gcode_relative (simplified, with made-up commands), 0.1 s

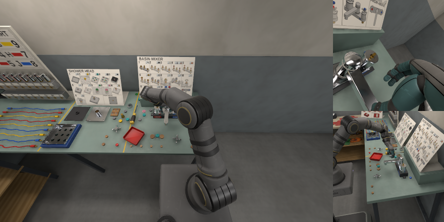R 498 159 954, 0 1 -100, 25 -97 -1, 43, tips 13 12 105, 20 67 105, 6 67 105. Base. Head 0 50. Camera 17 159 1527, 64 0 -77, 0 -100 0

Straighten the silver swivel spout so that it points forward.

G91 G1 X-3.8 Y0.4 Z-3.4 A0.0 B-0.1 C-3.7 S42.6
